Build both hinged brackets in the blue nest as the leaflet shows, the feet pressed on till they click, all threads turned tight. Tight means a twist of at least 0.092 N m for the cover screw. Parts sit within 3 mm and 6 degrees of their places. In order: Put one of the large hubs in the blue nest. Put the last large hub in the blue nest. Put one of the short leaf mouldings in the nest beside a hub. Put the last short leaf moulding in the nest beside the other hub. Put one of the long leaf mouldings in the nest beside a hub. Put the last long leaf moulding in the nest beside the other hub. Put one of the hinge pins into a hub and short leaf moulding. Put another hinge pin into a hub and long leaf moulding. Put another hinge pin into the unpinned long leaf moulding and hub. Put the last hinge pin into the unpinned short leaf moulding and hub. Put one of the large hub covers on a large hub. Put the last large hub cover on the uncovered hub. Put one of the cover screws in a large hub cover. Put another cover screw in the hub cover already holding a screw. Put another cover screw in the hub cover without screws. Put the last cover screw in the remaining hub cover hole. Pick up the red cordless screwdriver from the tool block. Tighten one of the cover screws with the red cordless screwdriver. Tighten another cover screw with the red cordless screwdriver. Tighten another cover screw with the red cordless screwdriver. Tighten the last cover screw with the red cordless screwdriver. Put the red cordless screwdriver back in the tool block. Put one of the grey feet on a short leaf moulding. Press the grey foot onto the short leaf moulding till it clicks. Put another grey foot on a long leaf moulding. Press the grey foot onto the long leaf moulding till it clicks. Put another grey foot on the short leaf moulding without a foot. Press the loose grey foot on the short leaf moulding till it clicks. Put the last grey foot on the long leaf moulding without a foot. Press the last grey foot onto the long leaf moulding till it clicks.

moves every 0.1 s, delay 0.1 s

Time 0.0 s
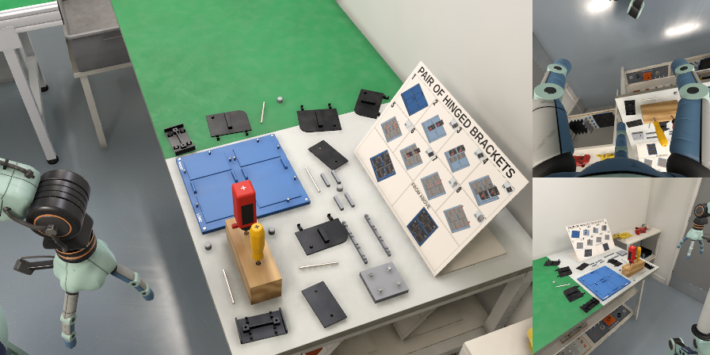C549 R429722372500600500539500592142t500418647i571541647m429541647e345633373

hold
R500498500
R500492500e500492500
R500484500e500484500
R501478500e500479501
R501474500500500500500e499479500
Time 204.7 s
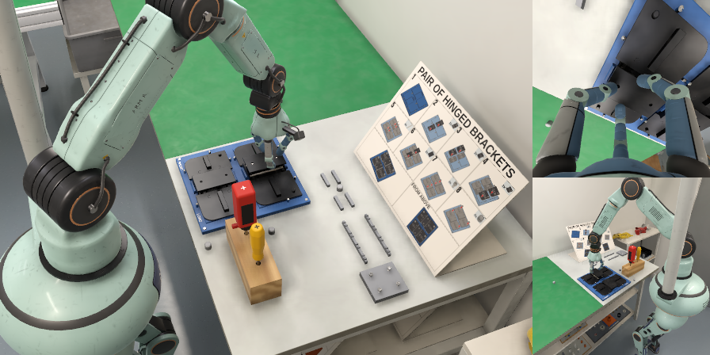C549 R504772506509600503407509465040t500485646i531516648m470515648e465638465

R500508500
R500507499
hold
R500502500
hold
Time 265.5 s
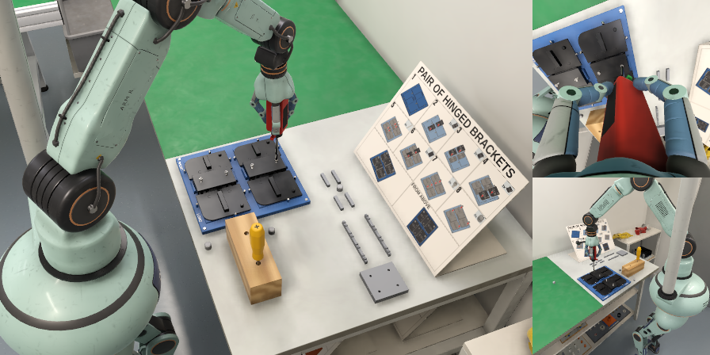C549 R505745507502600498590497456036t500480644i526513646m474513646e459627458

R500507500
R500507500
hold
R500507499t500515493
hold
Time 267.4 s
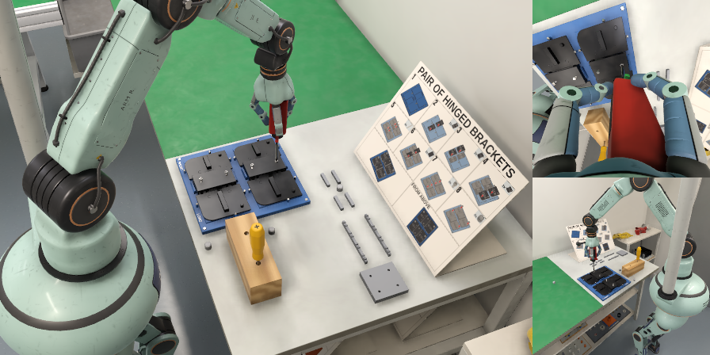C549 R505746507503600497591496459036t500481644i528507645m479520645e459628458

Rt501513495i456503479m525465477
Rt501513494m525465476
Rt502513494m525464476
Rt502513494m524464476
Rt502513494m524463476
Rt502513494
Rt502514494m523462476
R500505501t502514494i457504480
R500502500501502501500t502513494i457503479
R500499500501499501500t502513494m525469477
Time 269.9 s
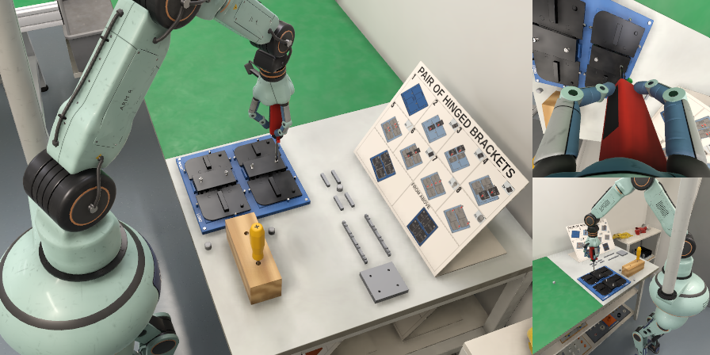C549 R505746507503600501599497515034t500482644i521517645m471503644e458627456

R500500499498502500500
R500500499499512500500t501510495i468481478m539497480
R500499500499521500500
R500499500499516500500i467481478m540497480
R500498500499506500500i468482479m540497480
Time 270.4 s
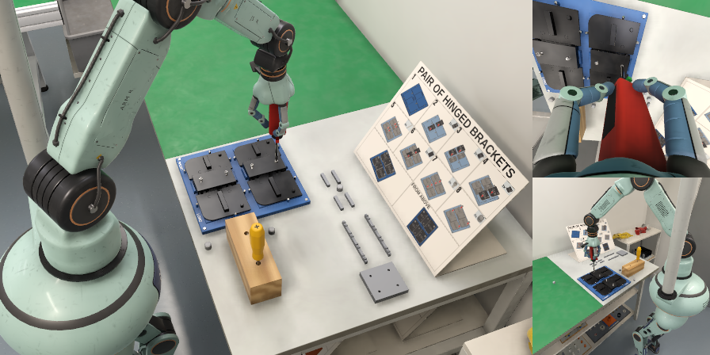C549 R505746507502600499600498496034t500481644i523514645m472505645e458627457

R500496500
R500495500i467485480m539496479
Ri466486479
R499498500t500510495
Rt500510496i464487479m538494479
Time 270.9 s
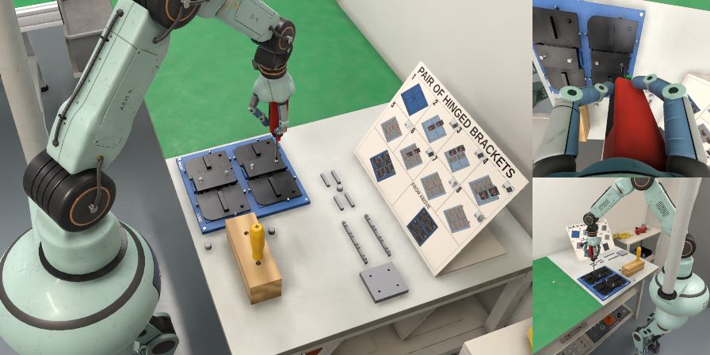C549 R505745507502600499600498493034t500481644i527510645m474509645e458627457

hold
hold
R500492500m538494479
R498484499t500509496i464488480
R486482495
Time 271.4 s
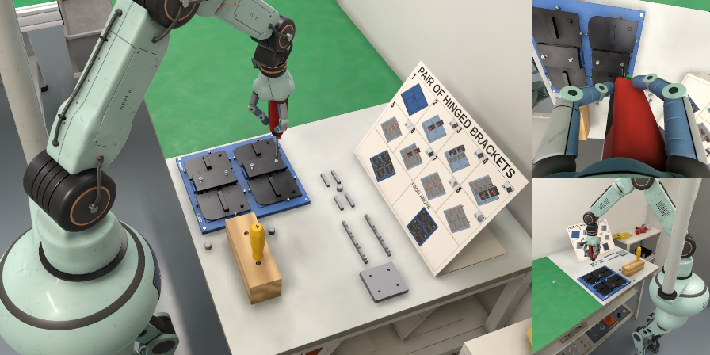C549 R505743507502600498600498494034t500481644i527510645m475510645e458626456

R474484490500500499500i463489479
R467491488
R468498488500500499500
R477504491
R488506495t501508496i463490479
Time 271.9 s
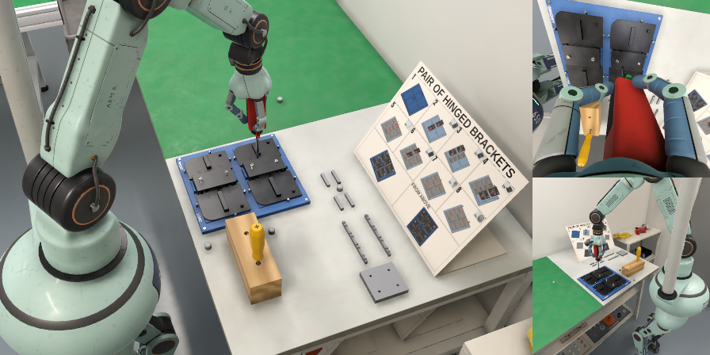C549 R490738501504600499600496494034t500481644i527510646m475510645e448618450

R496504499m538494479
hold
Ri462490479
Rt501507497
Rt501507497
Rt501507497i462491479
Rt501507497
Rt501507497
hold
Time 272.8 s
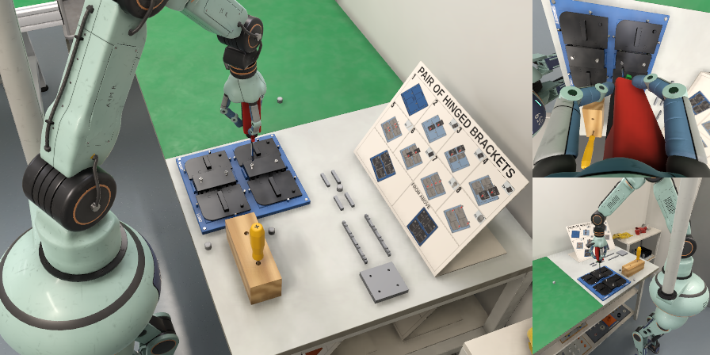C549 R489740501504600499600496494034t500481644i527510646m475510645e448618450

Rt501506498
R500500500t501506498
R499504500501500500500t501506498i461492479
R499508500502500500500t501506497
R499508500t501506497i461492478
R499506500t501506497
R500504500t501505497
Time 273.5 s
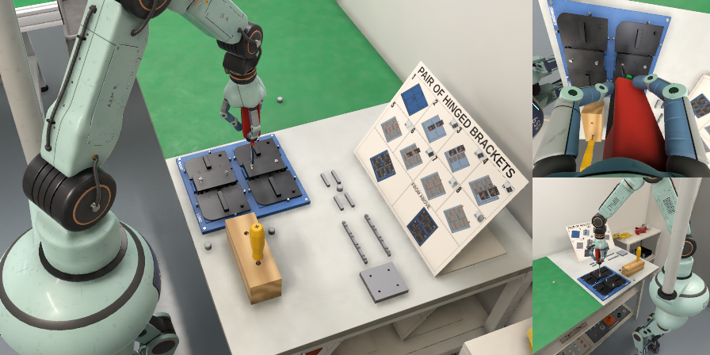C549 R488743501503600500600497493034t500481644i527511646m475510645e449619451

R500502500t501505498
R500503500t501505498
R500504500t501505498i461492478
R500505500t501505498
Rt501505498
R500505500t501505498
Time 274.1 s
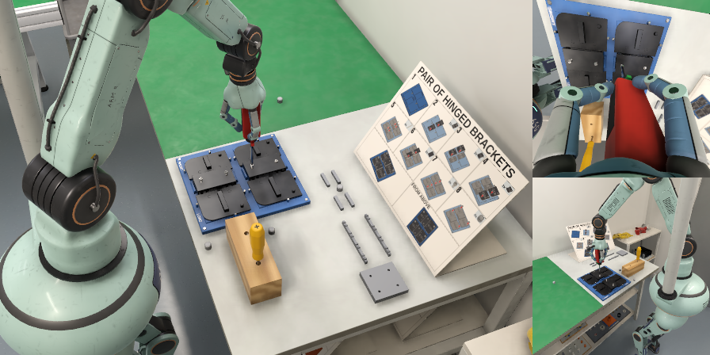C549 R488744501504600501600496493034t500481644i527511645m475510645e449619452

R500506500t501504498
Rt501504498i460493478
R500506500t501504499
R500506500t501504499
R500506500t501504499
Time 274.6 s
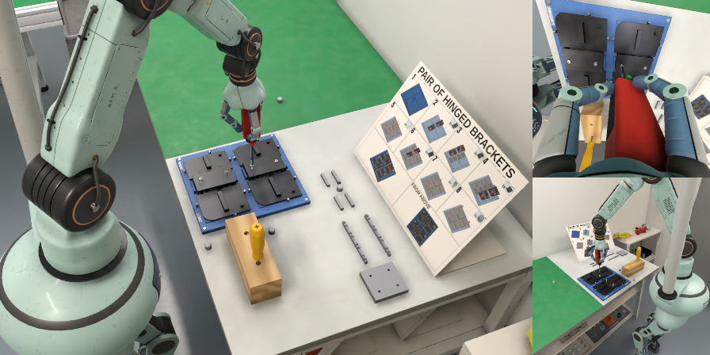C549 R488744501504600500600496494034t500481644i527511645m475510645e449619452

R500506500t501504499
R500507500t501504499
Rt501504499i460493478
Rt501504499m538494480
R500507500t501504499
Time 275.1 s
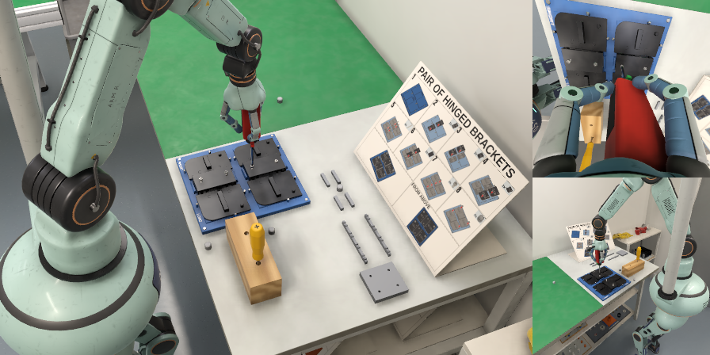C549 R488745501504600500600496494034t500481644i527511645m475510645e450619452

Rt501504499
R500507499t501504498i460493478
Rt501504498
R500507500t501504499
R500507500t501503499
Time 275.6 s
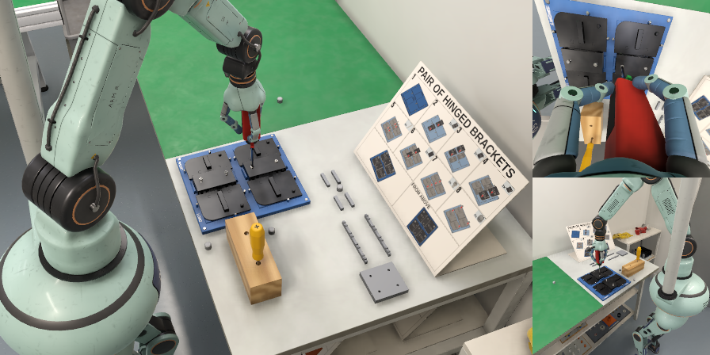C549 R488745501504600501600496494034t500481644i527511645m475510645e450620453

Rt501504499
Rt501504498
Rt501504498
Rt501504498
Rt501503499
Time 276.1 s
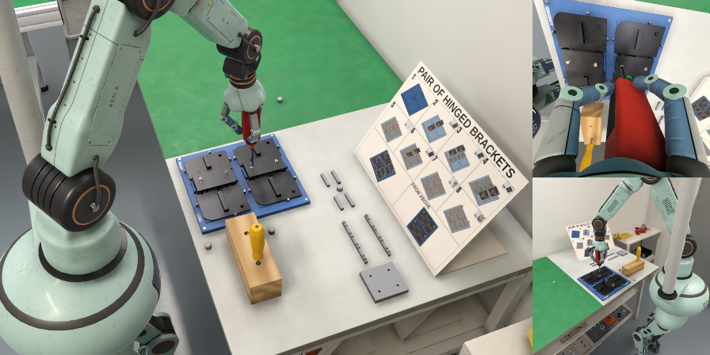C549 R488746501504600501600496494034t500481644i526512645m474509645e450620453

Rt501503499
Rt501503499m538494480
Rt501504499m537493480
Rt501504498i458496477
Rt501504499i458498478m536488480
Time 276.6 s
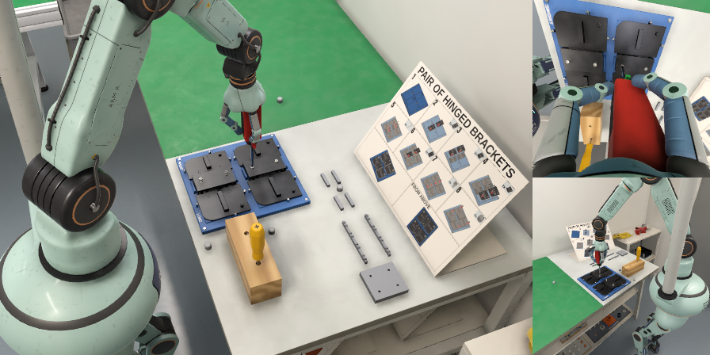C549 R488746501504600500600496495035t500481644i528507645m476517645e450620453

Rt502504498m535483480
Rt502505498i458501478m533478479
Rt502505498i458502479m533478480
Rt502505498m533477480
Rt502506498
Rt502506497i458503479m532476479
Rt502506497
Rt502507497m532475479
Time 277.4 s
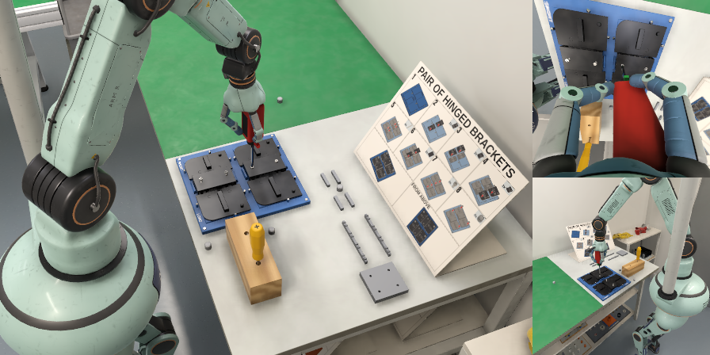C549 R488746501505600500600495496036t500481644i527506644m476520646e450620453

Rt502507497i457503479
Rt502507497i457504479m531474479
Rt502507497
R500501500501502501500t502508497m531473479
R500499500500498501500t502508497
R500498500500488501500t502509496i457504480m530473479
R499499499501478501500t502509496m530473479
R499499497501472501500t502509496
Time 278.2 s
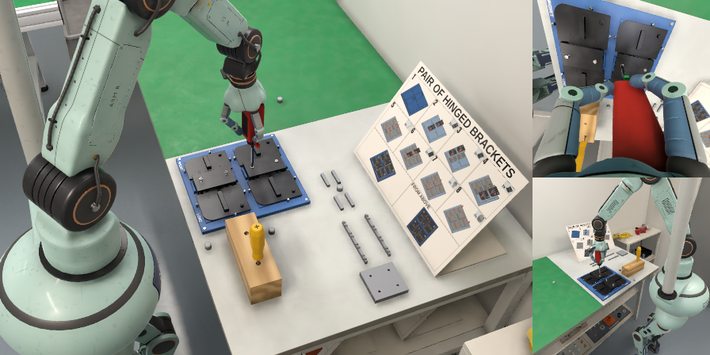C549 R489746501504600500599496511035t500481644i526508645m473516646e450620452

R500499496500471500500t502509496i460501480m534478479
R500499497499481500500t502509496i462498480m536482479
Rt502508496i464495480m538485479
R500499499t502506497m538486479
Rt502506497i465492480m539487479
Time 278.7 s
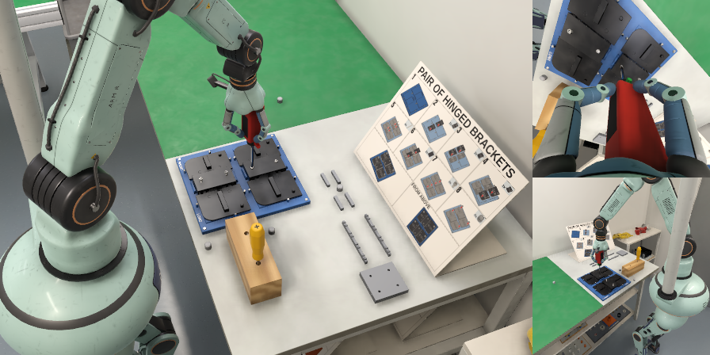C549 R489746500504600502590496544034t500483644i522515645m470509646e450619451

R500499499499503500500t502506497
R500499499499509500500t502505498m539488479
R500499500499515501500t501505498i465492480
R499499500499512501500t501505497m539488478
Rt501506497
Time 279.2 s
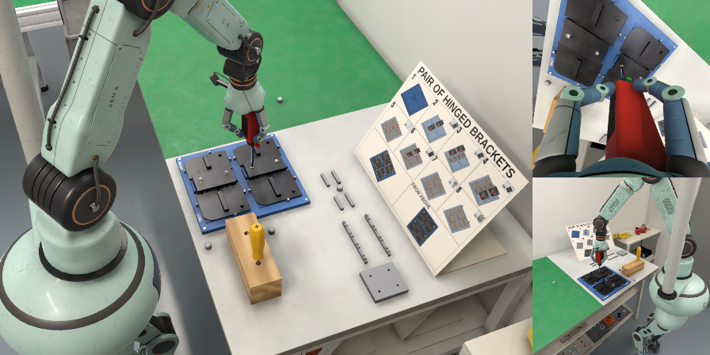C549 R489746501503600502595497532034t500482644i524512645m471511646e450619452

R500497499t501506497
R500495500t501506497i462496479
R500495500t501506497
Rt501506497
Rt501505497m539487478
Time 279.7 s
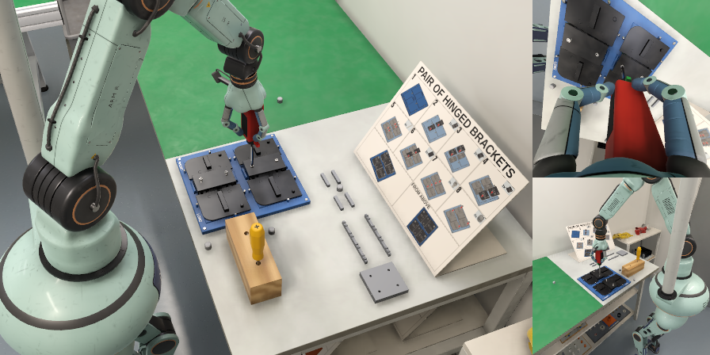C549 R489745501503600502595497530035t500482644i524512645m471512646e450619451

Rt501505498
Rt501505498
Rt501505498
Rt501505498
Rt501505498m539488478
Rt501505498
Rt501505498
R500500499t501505498m540488478
R500501499t501505498
R500502499499499500500t501504498i463495480
R500502499499487500500t501504498m540489477
R501501498500477499500t501504498
R501500498500483499500t501504498
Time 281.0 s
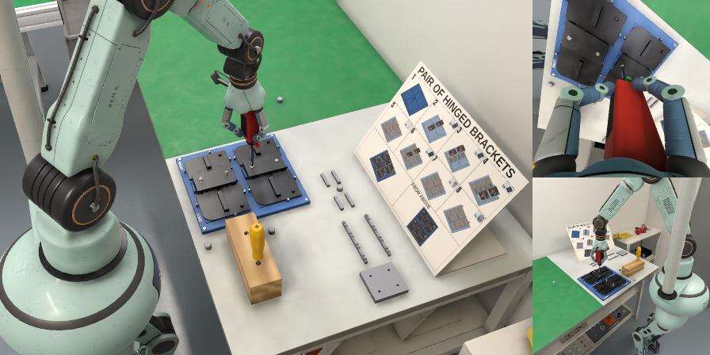C549 R488745500503600502592497538034t500482644i524512645m471511646e450619451

R500499499499494500500i464493480
Ri464492480m541493478
Rm542493477
R500499500500502500500t500503499
R500499500500511500500m542494477
